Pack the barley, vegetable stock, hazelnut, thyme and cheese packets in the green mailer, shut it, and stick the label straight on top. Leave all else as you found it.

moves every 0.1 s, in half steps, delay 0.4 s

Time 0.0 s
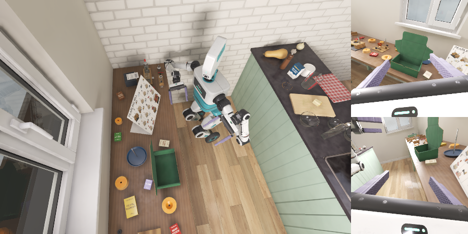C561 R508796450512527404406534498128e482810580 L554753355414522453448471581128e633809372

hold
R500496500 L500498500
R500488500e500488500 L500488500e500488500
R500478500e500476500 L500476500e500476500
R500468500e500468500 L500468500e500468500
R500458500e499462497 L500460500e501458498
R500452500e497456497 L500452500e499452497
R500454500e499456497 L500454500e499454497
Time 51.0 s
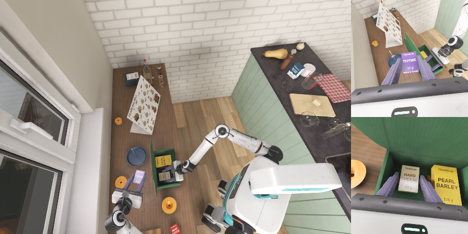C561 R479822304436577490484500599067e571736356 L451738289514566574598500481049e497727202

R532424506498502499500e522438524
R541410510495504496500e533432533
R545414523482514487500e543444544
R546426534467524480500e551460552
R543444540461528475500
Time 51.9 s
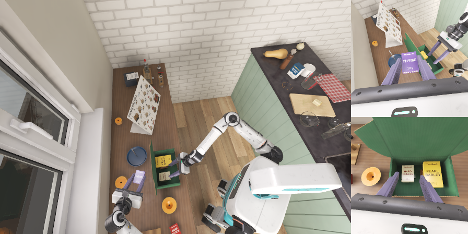C561 R491796310442580484498518598067e582719367 L451738289515566574598500481049e497727201

R537458539455532473500
R537458539457532474500
R536458541457530474500
R534456540455530473500
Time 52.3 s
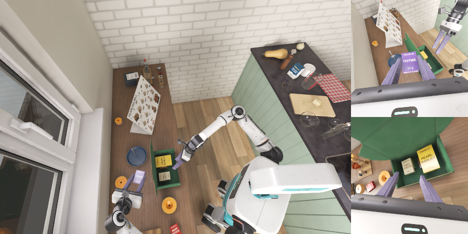C561 R500787319454583469528547584064e593720379 L451738289514566574598500481049e497727202

R534454540455532473500
R534454540458530472500
R532454539458530472500
R532454541457532474500
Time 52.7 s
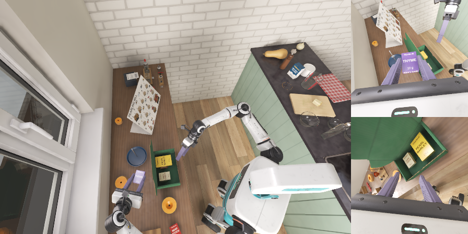C561 R508777328460578451556562554064e604724387 L451738289514566574598500481049e497727202

R532454541457532474497
R532454541457530474500
R531454543457530474500
R530452545457530474500
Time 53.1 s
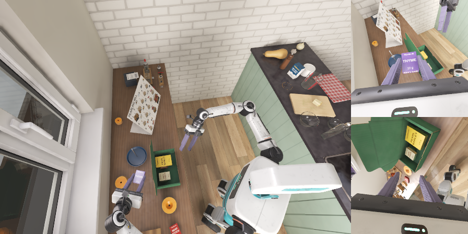C561 R516766337462567436578560516064e614728392 L451738289515566574598500481049e497727201

R530452545457532474500e551502508
R529454542457530474500e555500506
R526456539460528477500
R519468531471522482500
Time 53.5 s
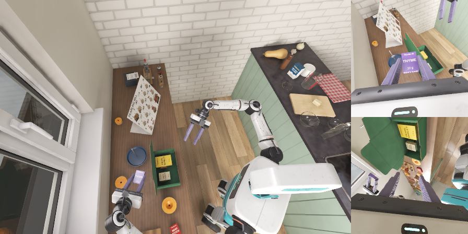C561 R523756347456552426588542477061e626730395 L451738289515566574598500481049e497727201

R512478521482514487500
R506488511490506493500
hold
hold
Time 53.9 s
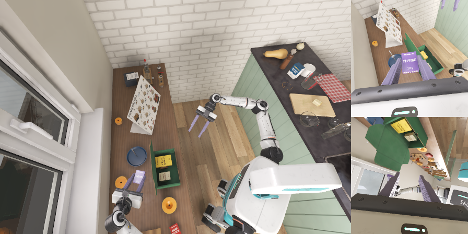C561 R529746356447537423584514448061e637731397 L451738290514566574598500481049e497727201

hold
B500500497
B500500489
B500500478
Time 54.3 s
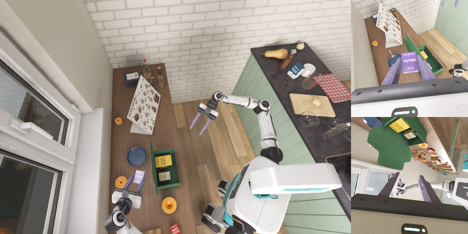C561 R530744358445534423583507444061e641731397 L451738289514566574598500481049e497727201

R502500501 L501500503 B501500467
R504500502 L500500504500502500500 B501500456
L500500504 B501500447
B501500439
R502500501 B501500433
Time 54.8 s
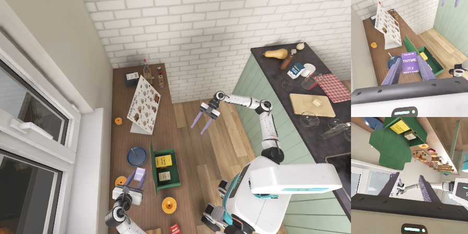C561 R534744361443534425581507441061e645731396 L452738295517566573597500477049e495727206

L502500501 B501500428
B501500425
B501500424
B501500425
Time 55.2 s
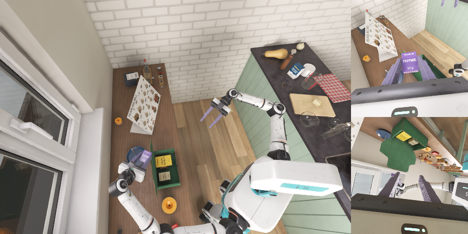C561 R550744373432534435570507429061e666731390 L459738322529566570592500461049e487727227

B501500428
B501500432
B501500438
B501500446
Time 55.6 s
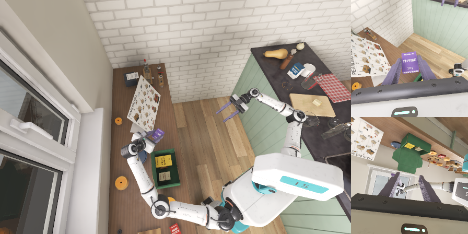C561 R573744384420534451555507417061e693731375 L473738352543566562583500444049e481727258

B501500454
L496500498 B501500464
R498500499 B501500475
B500500487
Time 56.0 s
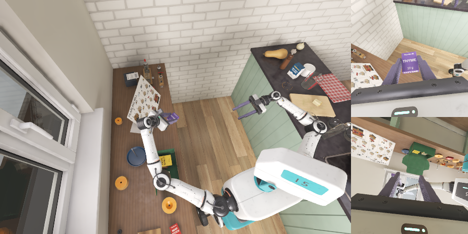C561 R601744391411534469535507407061e715731356 L496738381555566551568500427049e483727286

R496500500 L496500498501498498500 B502500496
B509500500
B519500499
B529500498
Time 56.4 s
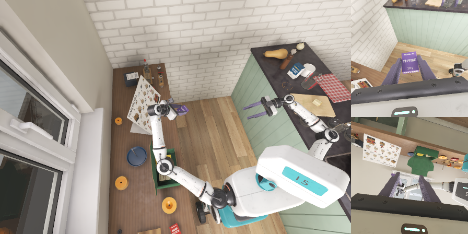C561 R618744392408534482522507403061e725731344 L513738397562566543557500418049e486727302

B539500498
B547500497
B553500496
B559499496
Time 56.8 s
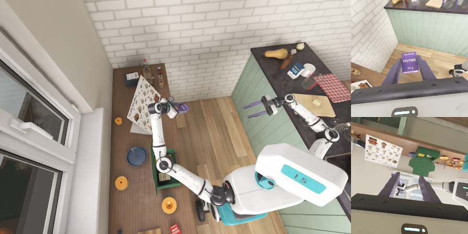C561 R618743395408534483521507402061e724731347 L513738401562565544558500418049e485727306

B563499497
B565500497
B566500496
B565500496
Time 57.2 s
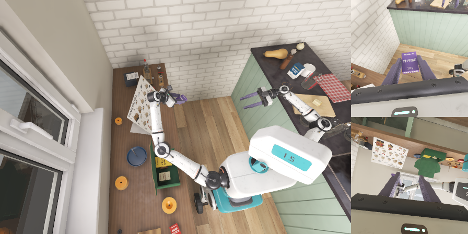C561 R615744415407534484520507402061e721731366 L510738422562565543557500418049e482727327

B562500496
B557500496
B551500497
B544500498
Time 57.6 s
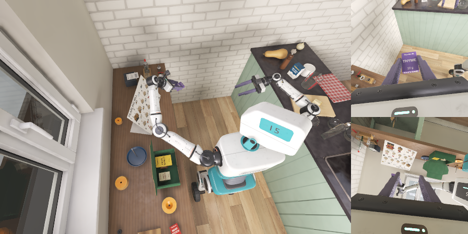C561 R611744444407534484519507402061e717731393 L506738452563565542556500417049e477727357

B536500498
B527500498
B518500499
hold
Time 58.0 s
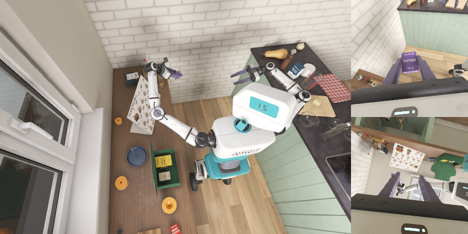C561 R608744469407534485518507402061e713731418 L503739479563565541555500416049e473727384

B500500503
B498500509
B498500516
B497499523
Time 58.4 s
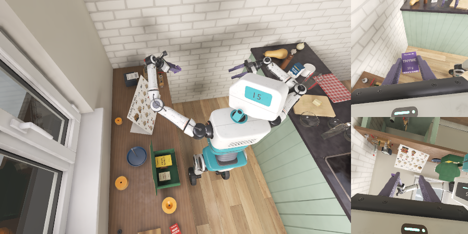C561 R606744482407534486518507402061e711731430 L502739492564565541554500416049e471727397

L498500499 B496499530
R499498497 B495500537
B494500543
L496500498 B493500548
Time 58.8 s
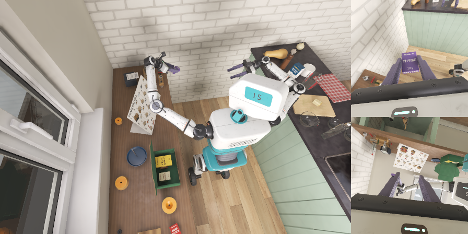C561 R603744482407534483520507402061e709731432 L499738489563565543557500418049e470727394

B493500553
R500500500 B492500559
B491499564
R498500499 B490499568
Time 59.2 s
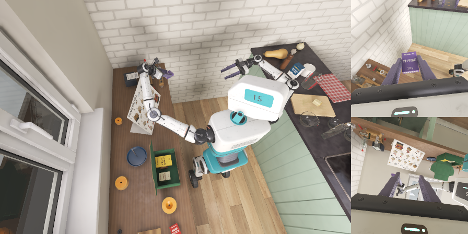C561 R592744480409534475529507405061e700731442 L487738477558565548564500423049e467727377

L501500498 B489499571
B489499574
B489499577
L500500500 B489499579
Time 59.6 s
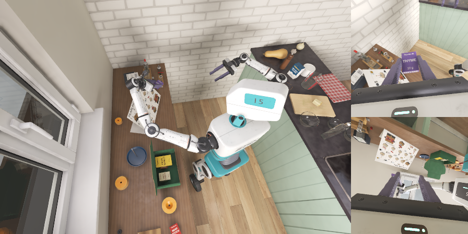C561 R571744474415534459545507411061e684731456 L468738452549565558576500435049e466727349

B489499581
B488499582
B488500582
B489500581
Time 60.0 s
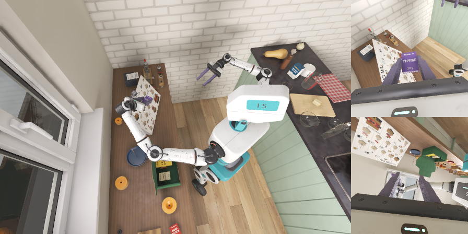C561 R543744458428534439566507426061e660731468 L449738411533565568590500457049e472727314

B489499580
R500500500 B488499579
B489499577
B490499574
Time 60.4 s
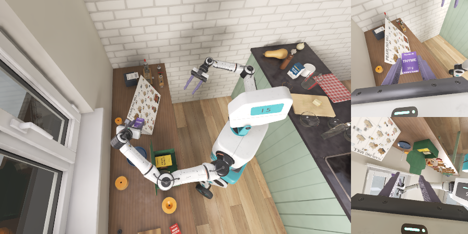C561 R521744436446534423583507445061e630731475 L441738366514565574598500481049e488727279

B490499571
B490500567
B491500563
B492499558
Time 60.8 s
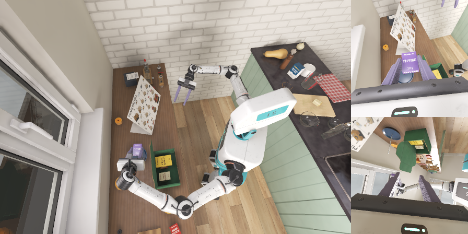C561 R505744409467534412594507467061e601731475 L445738323496565576600500506049e511727249

L499500502498500499500 B492499552
R500500504 B493500547
B494500542
L498502499 B495500535
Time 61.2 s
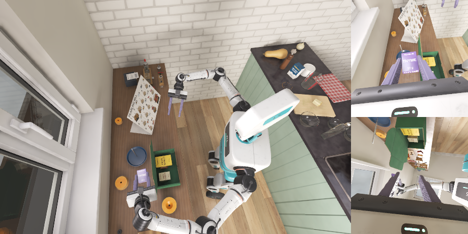C561 R496744384486534407599507487061e577731469 L456738287480565573596500527049e537727229

B496500528
L498500504 B497500522
B498500515
R499500502 L499500502 B499500508
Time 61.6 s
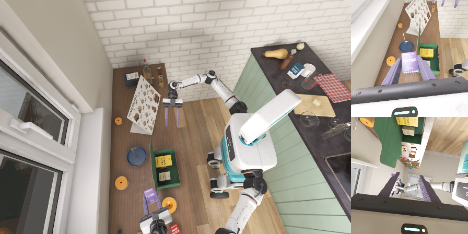C561 R494744366500534406600507502061e561731462 L469738264469566569591500541049e557727219

hold
hold
hold
hold
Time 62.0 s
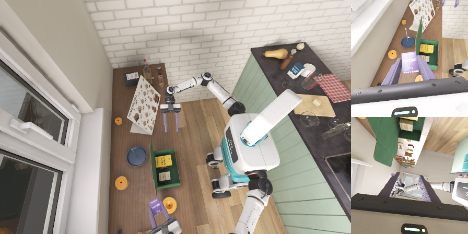C561 R494744357506534406599507509061e554731457 L475738254464566567588500547049e567727215

L517512517499496493500
L533524537498490486500
L552538555495484478500
L566548568496482471500
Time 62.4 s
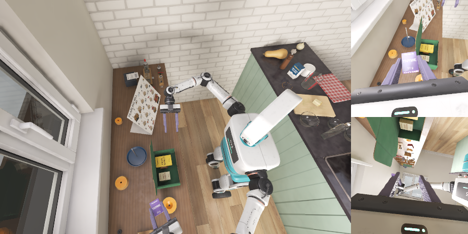C561 R493744357507534406599507510061e554731457 L476738254464566566588500548049e567727215

L572552578495480469500
L571556579495476467500
L563562578494466471500
L549570576490458473500
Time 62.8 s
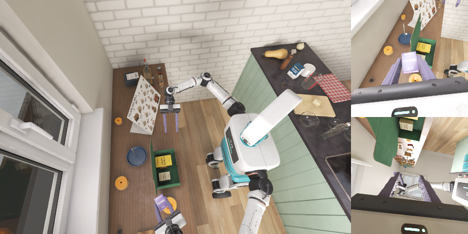C561 R494744357507534406599507510061e554731457 L483743261466571562584492554049e572728211

L522572561488450483500
L497572545485444493500e475484517
L480572533484442501500e462482524
L469574528485442508500e448486536
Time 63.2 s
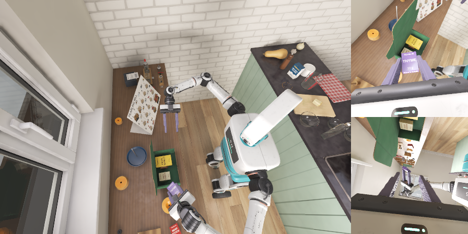C561 R494744357507534406599507510061e554731457 L496754276472580554570479568049e577729208

L461580532484446519500
L457584540485450528500
L460582548488458536500
L463576551489466539500
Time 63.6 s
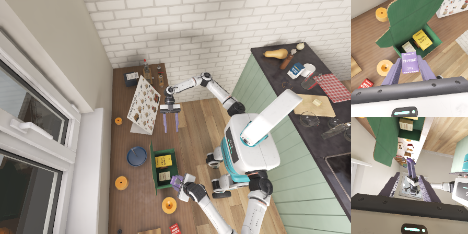C561 R494743357507534406599507510061e554731457 L499773289460587528531484594049e572726212

L472558542491476533500
L482538529494486523500
L491518514497494512500
L497506503500498504500
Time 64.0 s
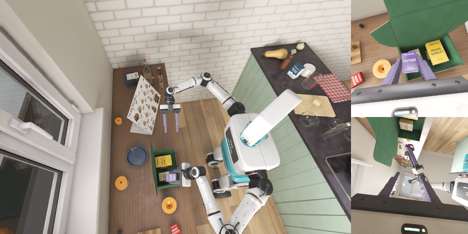C561 R494744357507534406599507510061e554731457 L490791298438579500496497600049e554728227

hold
L501500498
L498502499
L490518498
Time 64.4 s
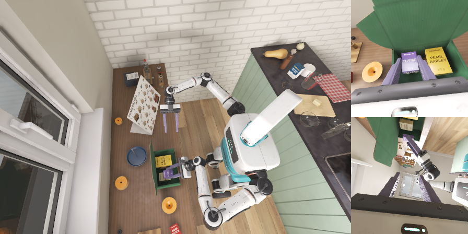C561 R493744357507534406599507510061e554731457 L486800305426566488484500599049e544736241

L480538495
L474550495e494520508
L473552496500500500511
L479546497
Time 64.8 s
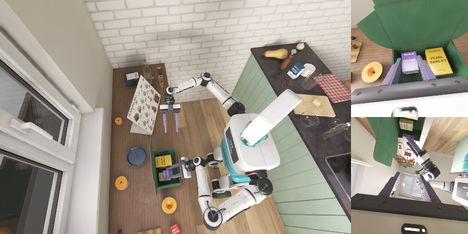C561 R494744357507534406599507510061e554731457 L486800305425565488484500599049e544737241

L486538496
L492520498
hold
hold
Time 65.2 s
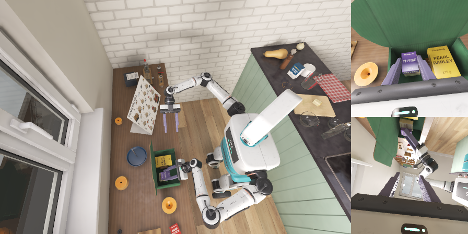C561 R493743357507534406599507510061e554731457 L481809304426566488484500599049e543741242

hold
hold
hold
R478508494 L510480502
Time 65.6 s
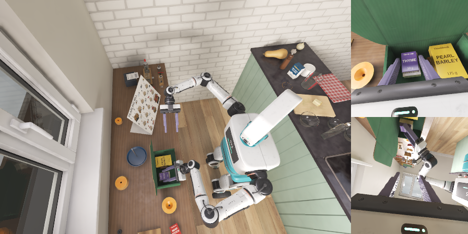C561 R494744357507534406599507510061e554731457 L479816304425566488484500599060e543745243

R453518487500498500500 L522458504498502499500
R430528481500494500500 L533434504498506499500
R411536478500494500500 L539418502497510497500e514442474
R409536478500496500500 L530418496493524492500
R415534478500498500500 L518424491490536489500
R430528481500498500500 L513428486489544486500
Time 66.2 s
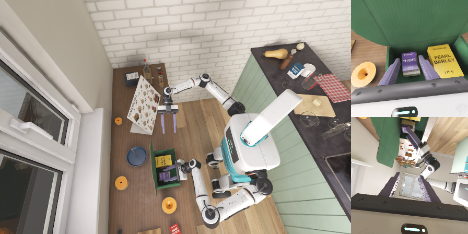C561 R489745356508534406599507510061e549731454 L481811304425566488485500599060e543742242

R446522484 L511426485487550485500
R467512491502500501500 L510424483487552485500
R486504498 L512426479487552485500
L515434467485552484500
